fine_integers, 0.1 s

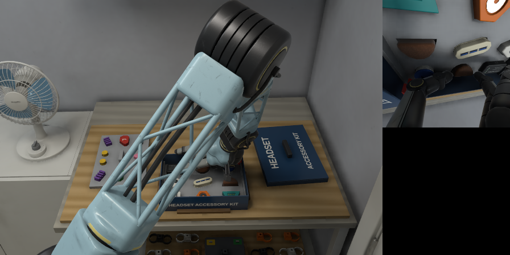R 573 -401 49, 44 11 -89, 16 96 21, 53, tips 0 2 168, 30 127 155, 0 79 178, -30 127 155. Base. Camera -302 -151 943, 77 -15 -63, -22 -98 -3
57263,-40062,4935,2870,26716,2300,5314,0,207,16782,3034,12719,15462,0,7851,17787,-3034,12719,15463,0,0,0

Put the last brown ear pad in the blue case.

57252,-40018,6265,2920,26738,2226,5899,0,-396,17091,3034,12749,15432,0,7930,17785,-3034,12856,15321,10,-3,5
